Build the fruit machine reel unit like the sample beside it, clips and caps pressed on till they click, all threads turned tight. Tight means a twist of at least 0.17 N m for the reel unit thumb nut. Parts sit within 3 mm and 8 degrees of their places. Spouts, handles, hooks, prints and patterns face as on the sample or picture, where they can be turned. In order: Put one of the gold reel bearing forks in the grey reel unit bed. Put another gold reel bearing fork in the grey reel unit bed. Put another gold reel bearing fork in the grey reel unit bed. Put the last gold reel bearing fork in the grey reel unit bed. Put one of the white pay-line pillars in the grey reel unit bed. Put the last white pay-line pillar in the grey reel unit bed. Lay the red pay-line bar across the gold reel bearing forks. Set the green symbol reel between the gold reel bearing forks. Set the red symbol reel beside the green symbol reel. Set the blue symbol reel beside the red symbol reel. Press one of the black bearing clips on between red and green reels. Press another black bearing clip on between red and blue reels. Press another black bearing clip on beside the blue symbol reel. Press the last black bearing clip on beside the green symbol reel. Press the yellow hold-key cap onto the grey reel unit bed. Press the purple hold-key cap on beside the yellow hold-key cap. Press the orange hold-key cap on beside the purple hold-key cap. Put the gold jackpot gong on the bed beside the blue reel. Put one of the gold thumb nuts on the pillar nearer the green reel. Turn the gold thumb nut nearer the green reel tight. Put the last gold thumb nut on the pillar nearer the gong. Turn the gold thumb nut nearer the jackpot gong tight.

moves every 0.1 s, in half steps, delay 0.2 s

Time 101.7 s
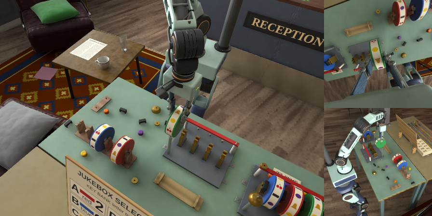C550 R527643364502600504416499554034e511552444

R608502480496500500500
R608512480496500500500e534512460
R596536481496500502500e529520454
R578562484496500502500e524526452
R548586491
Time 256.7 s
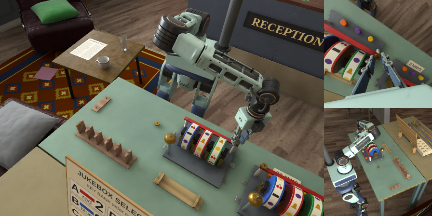C550 R587685366499600500600501504023e513592405

R503500503500612500500
R503500503500610500500e514472507
R503500503502612499500
R504500500502610499500
R504500500500612500500e521470509
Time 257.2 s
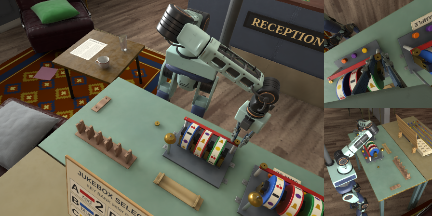C550 R587685366499600500556500417023e517585408

R504500500500612500500
R504500500500612500500
R504502500500612500500e524470512
R504502500500612500500
R504502498500610500500
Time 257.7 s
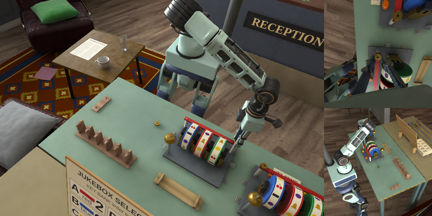C550 R587685366499600500457499410023e523576410

R504502498500610500500e529472512
R504502498500610500500
R504502498500612500500
R502502499500614500500e531476513
R501502497500612500500
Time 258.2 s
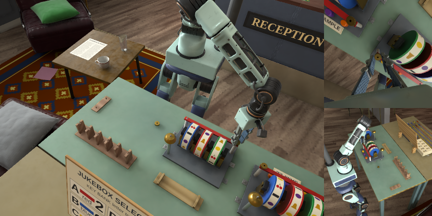C550 R588685366500600500401500489023e531569414

R501502497500610500500
R499502498500612500500e536478514
R499502498499610503500
R499502498499612503500e536484514
R497502499501610502500
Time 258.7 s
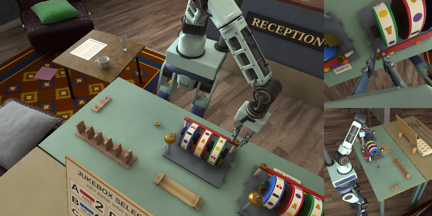C550 R588684366500600500440500580023e540562418

R497502499501608502500
R497502499501610502500
R498502501501612502500
R496502502501602502500
R496502502501564502500
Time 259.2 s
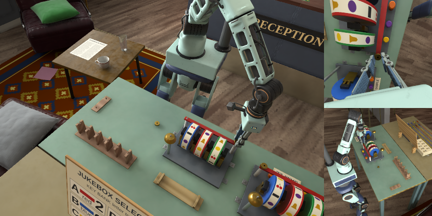C550 R588684366501600499538500593023e550559422

R496502502501524502500e517498504
hold
hold
R496502502501498502510
R496502502501498502509
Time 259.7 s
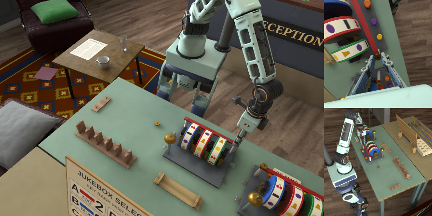C550 R588684366501600499563500578023e554558423

hold
hold
R503500501500492500500
R503500501500454500500
R502500499500414500500
